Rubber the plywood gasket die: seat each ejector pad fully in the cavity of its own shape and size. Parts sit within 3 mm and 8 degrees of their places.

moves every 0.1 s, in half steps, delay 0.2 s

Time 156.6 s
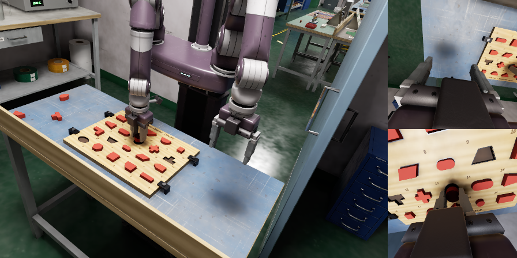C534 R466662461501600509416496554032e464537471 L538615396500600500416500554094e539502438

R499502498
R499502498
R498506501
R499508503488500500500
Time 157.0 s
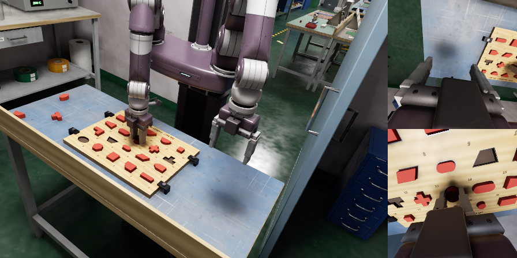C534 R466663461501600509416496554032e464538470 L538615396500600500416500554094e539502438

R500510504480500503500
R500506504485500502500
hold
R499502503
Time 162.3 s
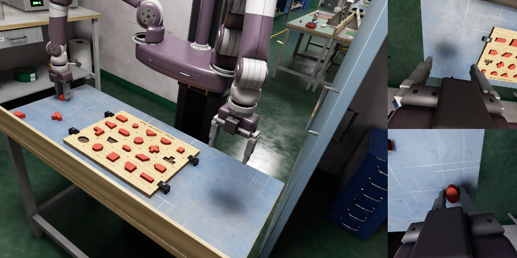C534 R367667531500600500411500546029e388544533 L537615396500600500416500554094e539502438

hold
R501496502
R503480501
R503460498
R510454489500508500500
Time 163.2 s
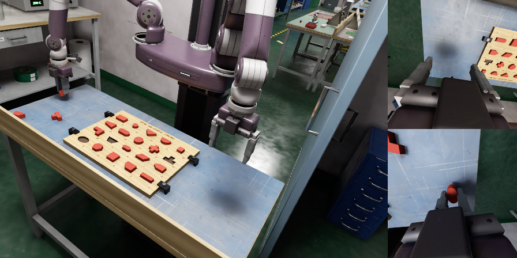C534 R368659529500600500414500551026e390536531 L538615396500600500416500554094e539502438

R564494402500562500500
R570498396500564500500
R571498395500564500500
R570498396497564499500
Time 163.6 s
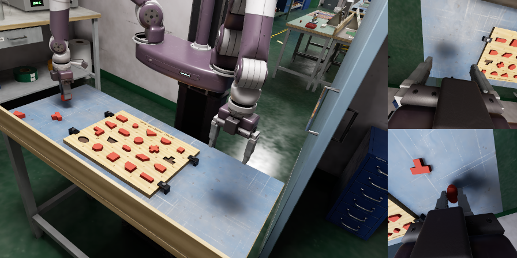C534 R379657511500600501440499580026e396532517 L537615396500600500416500554094e539502438

R568498394497564499500
R568500394500564500500
R567500392500564500500
R567500392498564501500
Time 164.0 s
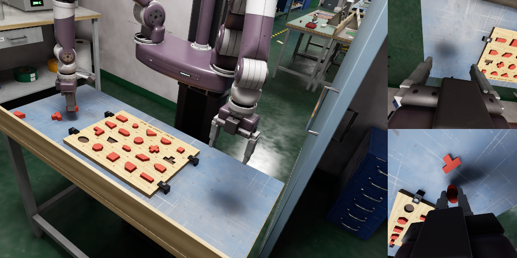C534 R393657489500600500482500598026e405531498 L538615396500600500416500554094e539502438

R568502397499564498500
R559504409499558494500
R550508425498550489500
R536510447499536487500
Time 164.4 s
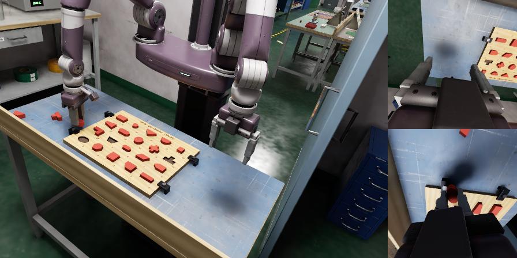C534 R405657469499600501522499598026e419533482 L538615396500600500416500554094e539502438

R522510467497522488500
R510506486496510490500
hold
hold
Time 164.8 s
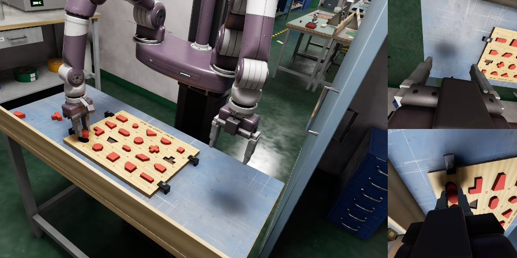C534 R415659455508600500553496585026e423537477 L538615396500600500416500554094e539502438

hold
hold
hold
R499500503
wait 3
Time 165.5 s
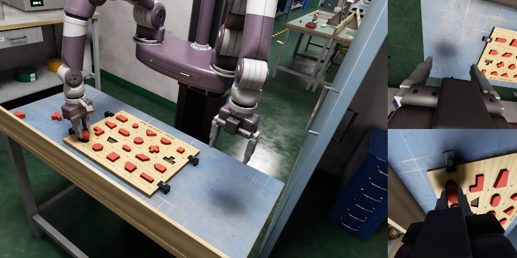C534 R415660454510600499554496584026e423538477 L538615396500600500416500554094e539502438

hold
R499498503
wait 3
R498508504
R496516505500502500500
R498516504
R497508502
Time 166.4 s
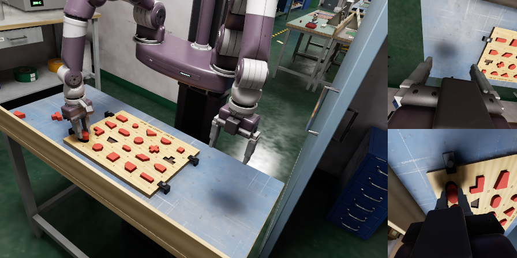C534 R415661455510600499554495584026e423538477 L538615396500600500416500554094e539502438

R498504504
R497502502
R498504504
R498508504499500503500
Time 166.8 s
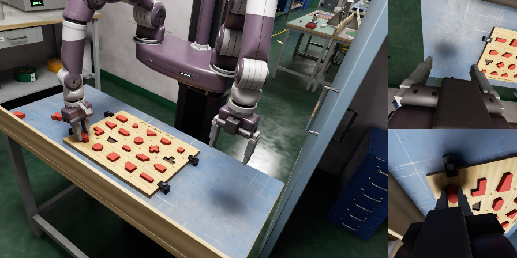C534 R415663455510600499554496584026e422541476 L538615396500600500416500554094e539502438

R499510506503500512500
R500512504503500520500
R502510503501500513500
hold
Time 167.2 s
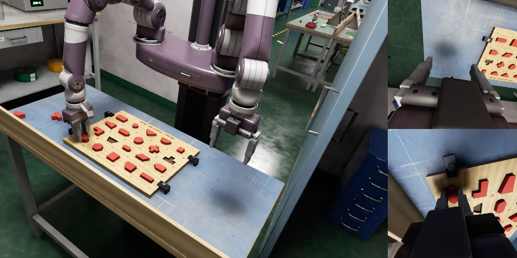C534 R415665455504600500554498584026e423541475 L538616396500600500416500554094e539502438

R499504503500500500500
hold
hold
R499500503500500500513
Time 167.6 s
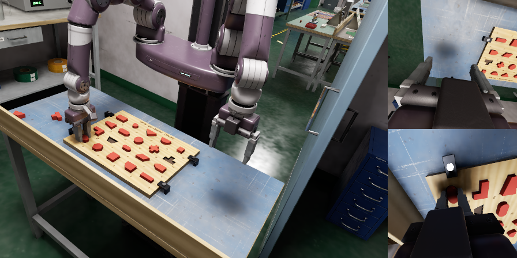C534 R415665455500600499555500584026e425541474 L538615396500600500416500554094e539502438

R499496503
R499480503
R498464504
R488464507500498500500
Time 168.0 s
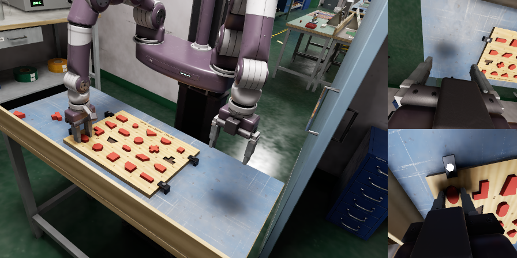C534 R415665455500600500555500584039e425541474 L538615396500600500416500554094e539502438

R472476512500496500500
R445486522502494499500
R420492531502492499500
R398496540500490500500
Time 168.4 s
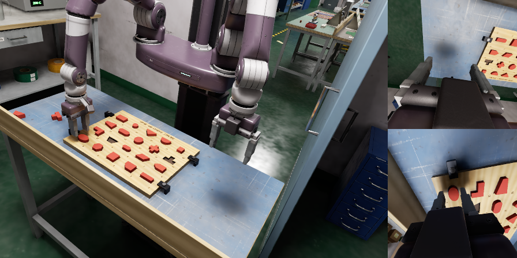C534 R411659457500600500553500585039e424536477 L538615396500600500416500554094e539502438

R385498546498490501500
R380498549500490500500
R380500549501490502500
R377498548501490502500
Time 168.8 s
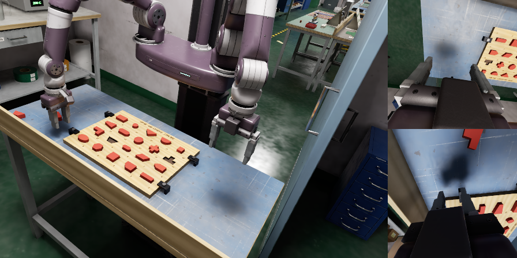C534 R389658465501600499547500588039e411537485 L538615396500600500416500554094e539502438

R377500548501490502500
R377500548499490503500
R381502548499490503500
R394504542501490502500
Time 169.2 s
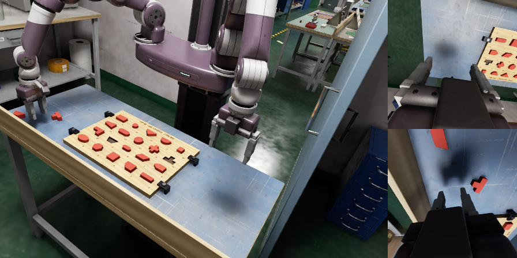C534 R363658474501600500540500592039e398543496 L538615396500600500416500554094e539502438

R415506534501492502500
R444508523499494503500
R466510514499496503500
R484506505
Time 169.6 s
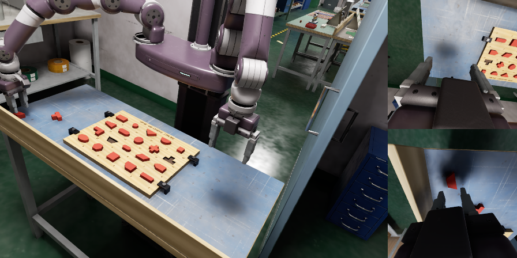C534 R344659482501600500535499594039e390554504 L537615396500600500416500554094e539502438

hold
hold
hold
hold
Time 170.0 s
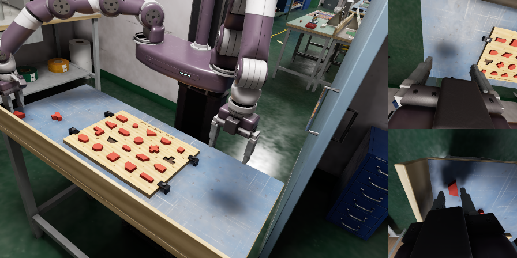C534 R339660484500600500533500594039e388559506 L538615396500600500416500554094e539502438

hold
hold
R503498501
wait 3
R502510503
R504524507500502500500
R504532507
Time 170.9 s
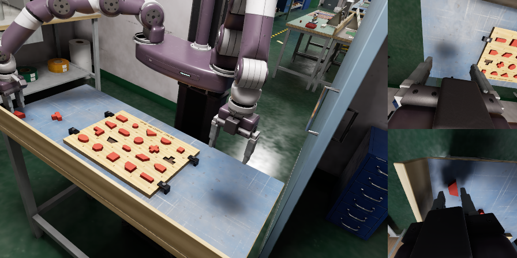C534 R339661483500600500533500594039e388558506 L538615396500600500416500554094e539502438

R502528503500502500492
R501518502
R503508501500500500465
hold
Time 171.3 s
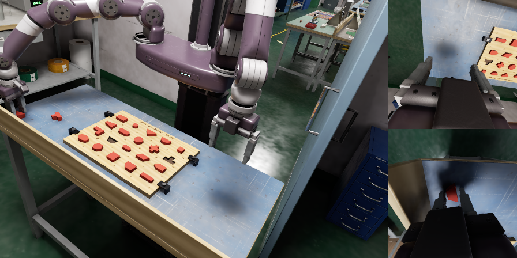C534 R340667484500600500534500594031e388564506 L538615396500600500416500554094e539502438

R503500501
hold
R503496501
R503478501
R503458501
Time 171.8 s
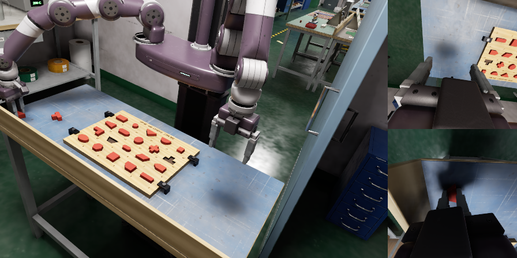C534 R340667484500600500534500594021e388565506 L538615396500600500416500554094e539502438

R515452498
R532460494500502500500
R555472487500504500500
R580480481500506500500
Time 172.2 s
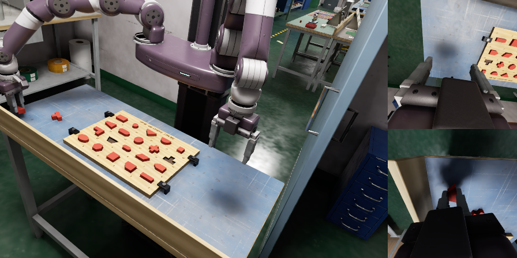C534 R342660484500600500534500594021e388558505 L538615396500600500416500554094e539502438

R603488476500506500500
R617492472499506498500
R623496471501508497500
R623498471501508497500
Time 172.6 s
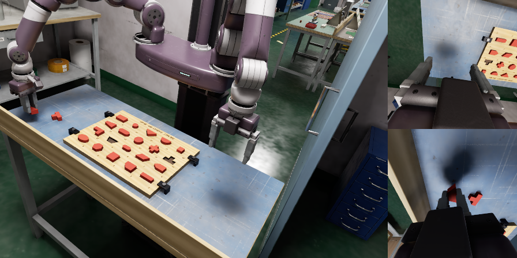C534 R359657479499600500538500592021e394545501 L538615396500600500416500554094e539502438

R623498471499508498500
R623498471499508498500
R623498471500508500500
R623500471500506500500e563482447 Le500500500
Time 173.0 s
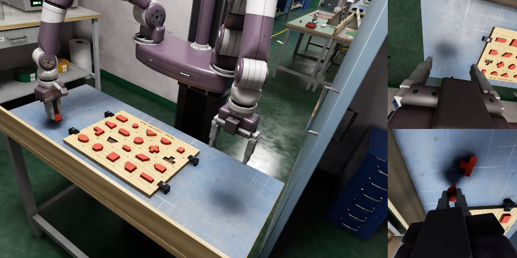C534 R385657473499600500544500590021e405536493 L538615396500600500416500554094e539502438

R623500471499506498500
R623500471499508498500
R623500471499508498500
R620502470499508498500
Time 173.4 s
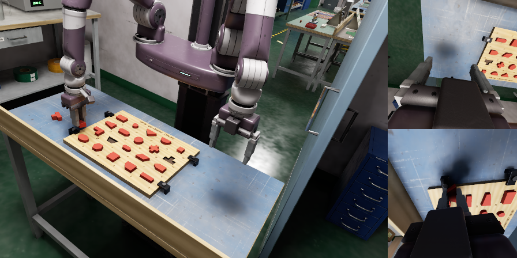C534 R411657466499600500548500588021e419532482 L538615396500600500416500554094e539502438

R606504474494506499500e583504479 Le499498498
R586506475487506501500e578512513 Le500500496
R557510479484504501500e560520540 Le500500496
R534510486486502500500
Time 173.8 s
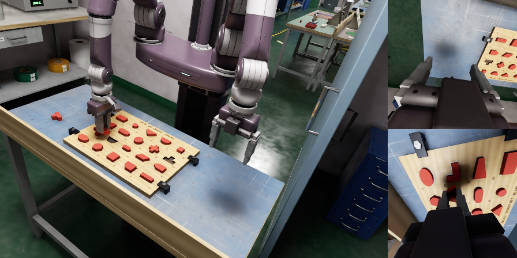C534 R434658461499600497552503585021e436532474 L538615396500600500416500554094e539502438

R515506493490502499500
hold
hold
hold
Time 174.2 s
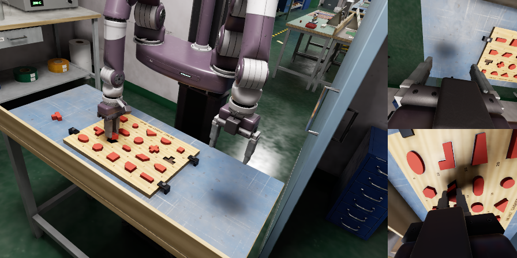C534 R441659458498599489554510583021e446535482 L538615396500600500416500554094e539502438

hold
hold
R500498504
R499500506
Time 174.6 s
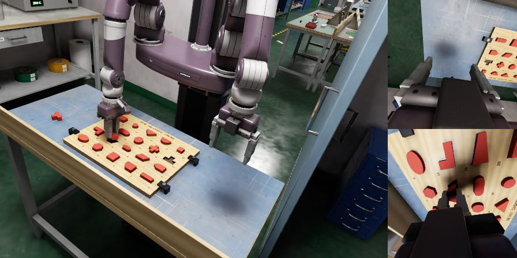C534 R440660458499599489554510583021e446535482 L538615396500600500416500554094e539502437

hold
hold
hold
hold
hold
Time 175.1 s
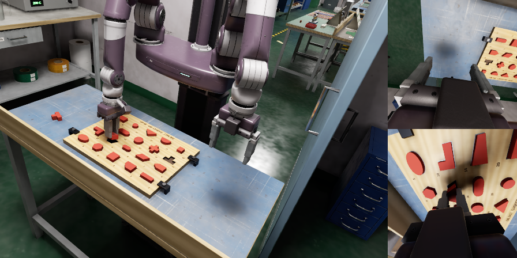C534 R440660458499599489554510583021e446536483 L538615396500600500416500554094e539502438

hold
R501506502500498500500
R501514502
R501516502
R499510503
R498504504
R496500505
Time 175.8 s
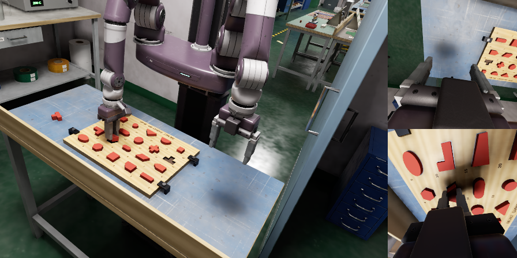C534 R441662458499599489554510584021e446538482 L538615396500600500416500554094e539502438

R498502504
R499506503
R500506500504500500500
R500506500512500500500
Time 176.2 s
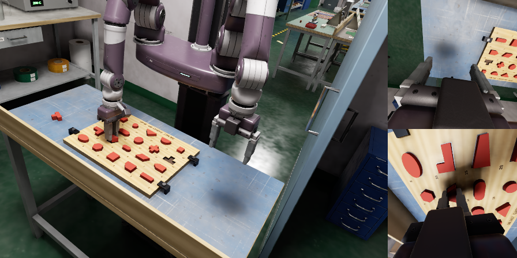C534 R440663458499599489554510584021e446539483 L538615396500600500416500554094e539502438

R498506497515500498500
R499506498515500498500
R501502502509500499500
hold
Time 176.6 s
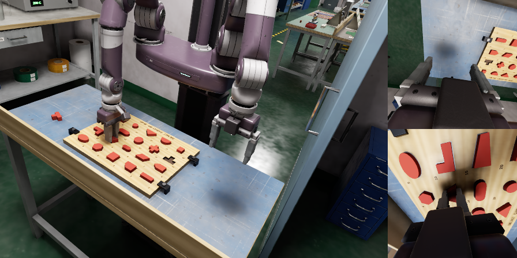C534 R440665458499600496554504584021e444539473 L538615396500600500416500554094e539502437

hold
hold
R498500501500500500512
R498496501
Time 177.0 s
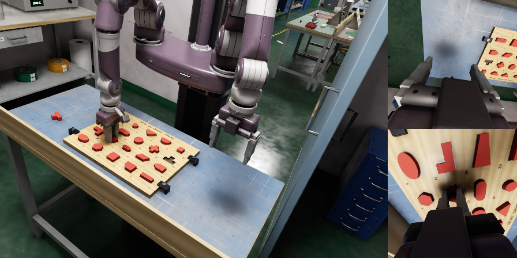C534 R440665458500600500554500584021e442539467 L538615396500600500416500554094e539502438

R500480500
R498464501
R488464507
R473476514500504500505
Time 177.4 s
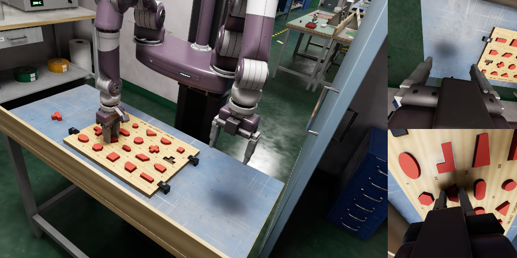C534 R440664458500600500554500584033e442537467 L538616396500600500416500554094e539502438

R454486524500508500500
R432492535500512500500
R414496547500514500500
R403500553500516500504
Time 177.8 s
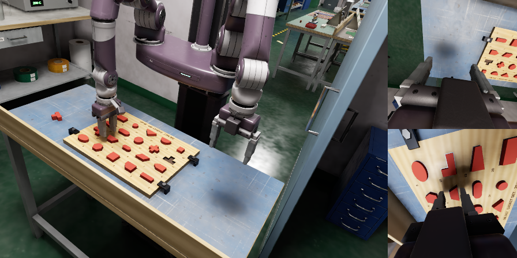C534 R435658460500600500556500583038e438532469 L538615396500600500416500554094e539502438

R398500556500516500500
R397502557498516501500
R397502557501516502500
R398502556501516502505
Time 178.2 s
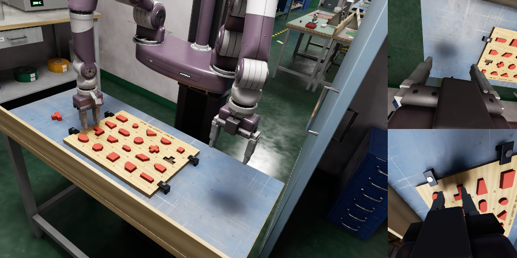C534 R415657469501600500565500576042e420531478 L538615396500600500416500554094e539502438

R398502556501516502500
R399502553501516502500
R408504545501516502500
R424508537501512502500
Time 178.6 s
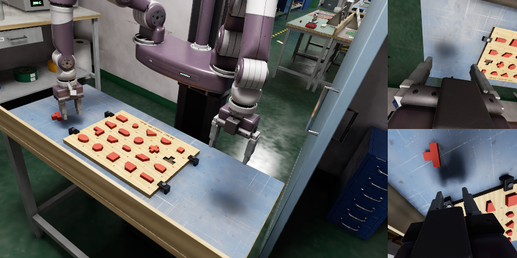C534 R393658481501600500573500568047e404532491 L538615396500600500416500554094e539502438

R448510525499508503500
R470510516499506503500
R488506507
hold
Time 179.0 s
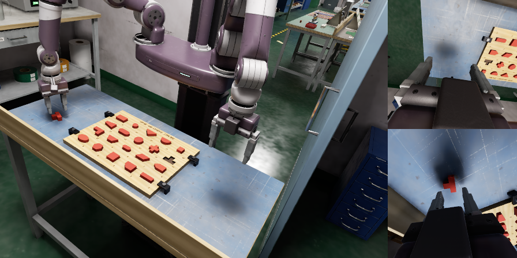C534 R377659488501600500579500562047e396536500 L538615396500600500416500554094e539502438

hold
hold
hold
hold
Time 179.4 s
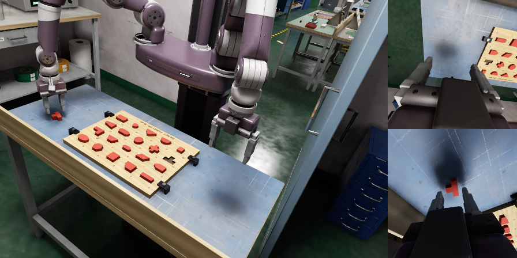C534 R375660489500600500580500560047e395537501 L538615396500600500416500554094e539502438

R500498500
hold
R502498499
R502498499
hold
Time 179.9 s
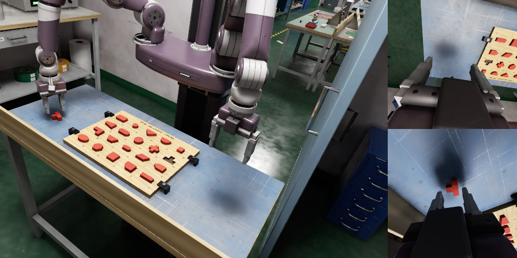C534 R375660489500600500580500560047e395537501 L538615396500600500416500554094e539502438

hold
R500512504500502500500
R499526506
R499532506500502500500
R499528503500502500493
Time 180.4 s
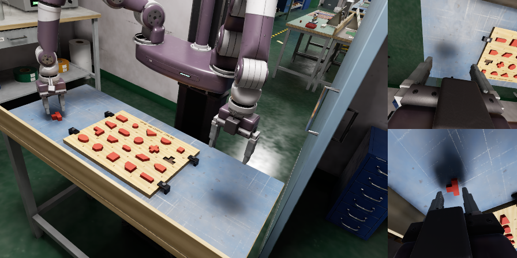C534 R375661489500600500580500560047e395538500 L538615396500600500416500554094e539502438

R501518502
R503508501500500500460
hold
hold
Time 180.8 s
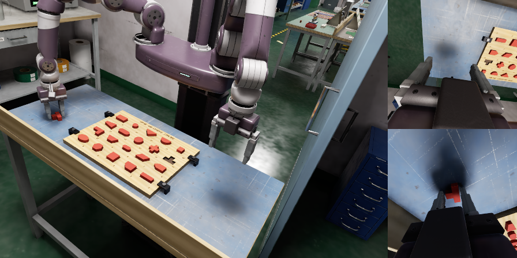C534 R375667489500600500581500559040e393543500 L538615396500600500416500554094e539502438

R501500502
R501498502
R501480502
R504460502500498500500
R514452496500488500500
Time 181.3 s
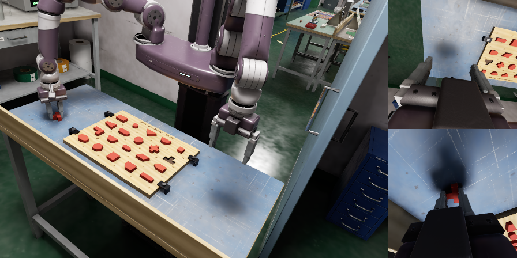C534 R375667489500600500581500559029e393544500 L538615396500600500416500554094e539502438

R531458490500474500500
R556470480500452500500
R576482471499430498500
R596490462499416498500
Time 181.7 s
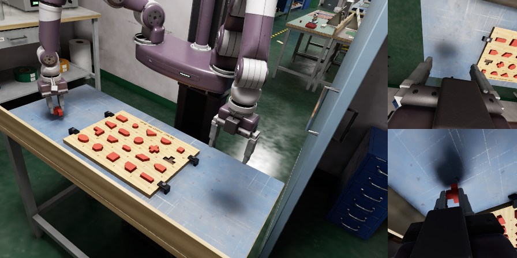C534 R378659488499600500575500566029e396535499 L538615396500600500416500554094e539502438

R612494457499410498500
R620496454499406498500
R623498455499404498500
R620498454500404500500
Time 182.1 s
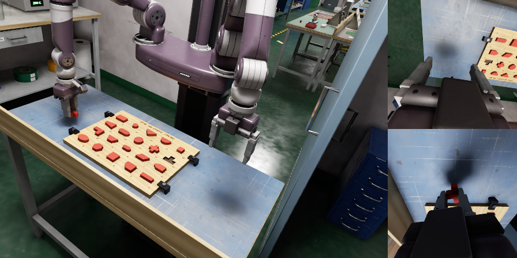C534 R397657480499600500527500596029e407531489 L538615396500600500416500554094e539502438

R619500457500406500500
R620502459500406500500
R619500457500404500500
R618500455499404498500e608502454 Le501500497
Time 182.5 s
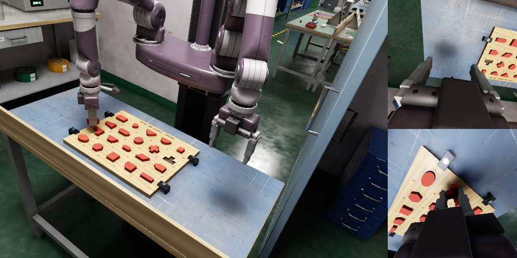C534 R422656470500600500460500592029e426530476 L538615396500600500416500554094e539502438

R617500453499406498500
R617500453499406498500
R616500456500404500500
R617502458500404500500
